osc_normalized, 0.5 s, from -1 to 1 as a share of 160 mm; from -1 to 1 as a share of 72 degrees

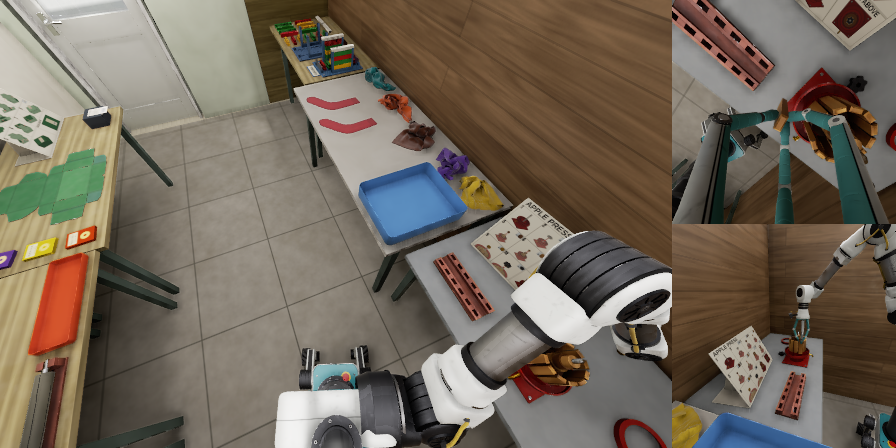R 217 -650 209, 1 0 -100, -84 -54 -1, 6, tips 0 -15 199, 7 3 198, -3 4 198. Base. Camera 115 -12 1047, 52 -1 -85, -3 -100 -1

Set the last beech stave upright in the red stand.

[-0.317, -0.202, -0.090, 0.002, -0.002, 0.179, 0.94, 0.000, 0.000, 0.000, 0.000, 0.000, 0.000, 0.000, 0.000, 0.000, 0.000, 0.000, 0.000]
